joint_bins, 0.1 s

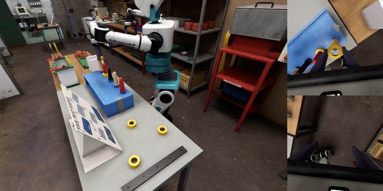R joints 136 75 -120 100 -77 103 53, 400 -440 275, 0 0 -100, -50 -87 0, 128. L joints 104 18 -95 73 -77 94 71, 530 86 235, 0 0 -100, 29 -96 0, 53. Torso joints 358. Base. Camera -101 1141 643, 20 -79 -57, -98 -21 -4

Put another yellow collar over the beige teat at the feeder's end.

128 128 128 128 128 128 128 255 123 129 126 130 125 123 129 90 128 128 128 128
